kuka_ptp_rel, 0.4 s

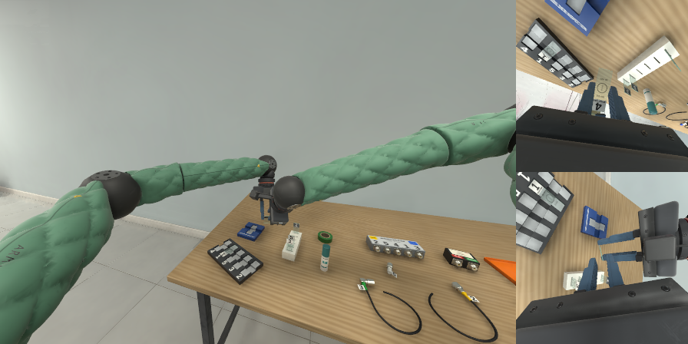R joints -40 129 45 135 -120 61 12, 688 -231 176, 71 -2 -70, 69 -18 70, 18. L joints 101 0 -95 70 -59 102 56, 737 -233 141, -39 10 -92, -26 -97 0, 25. Torso joints 447. Camera 151 -30 495, 93 -26 -26, -27 -96 0

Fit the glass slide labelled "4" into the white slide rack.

R: PTP_REL {A1 -0.06, A2 0.14, A3 0.03, A4 0.07, A5 -0.11, A6 0.06, A7 0.24}
L: PTP_REL {A1 0.10, A2 -0.22, A3 -0.06, A4 -0.19, A5 0.33, A6 0.30, A7 0.73}
L: GRIP(19.1)
